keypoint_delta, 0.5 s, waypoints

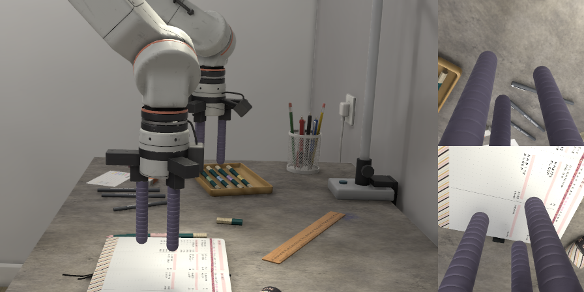R -69 318 836, 0 100 0, 46 0 89, 42. L -16 297 1229, -1 100 0, -43 0 -90, 42. Camera 409, 1 21 98, 100 -3 0

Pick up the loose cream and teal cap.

R491507598484500510514501488 L534563442490500507513500493
